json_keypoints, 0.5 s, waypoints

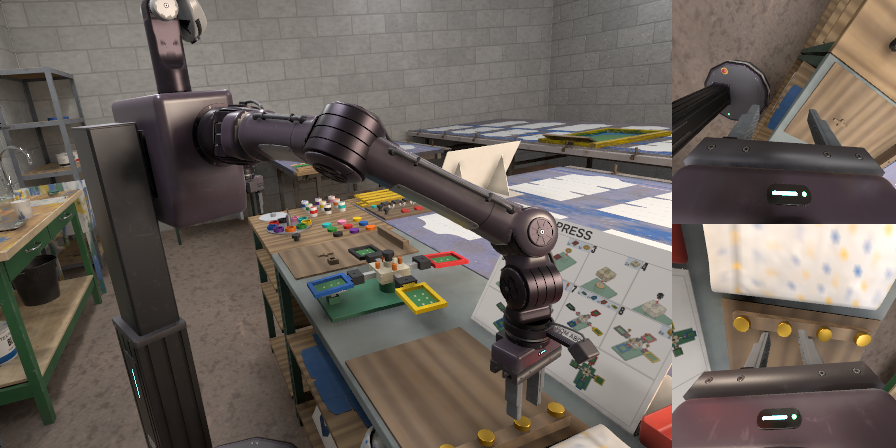R 217 -720 79, 0 1 -100, -99 17 0, 40. L 356 286 212, 0 0 -100, 100 5 0, 70. Base. Camera -350 -961 575, 63 72 -29, 73 -67 -9
{"right": {"points": [217.0, -720.7, 199.0, 246.9, -724.9, 79.0, 187.8, -714.7, 78.9]}, "left": {"points": [356.1, 286.2, 332.3, 400.9, 288.8, 212.3, 311.2, 284.1, 212.3]}, "base": [0.0, 0.0, 0.000]}

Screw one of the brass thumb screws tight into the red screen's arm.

{"right": {"points": [217.6, -718.7, 165.1, 247.0, -723.2, 45.1, 187.6, -714.6, 45.2]}, "left": {"points": [355.6, 286.7, 332.4, 400.8, 289.2, 212.4, 310.6, 284.4, 212.4]}}
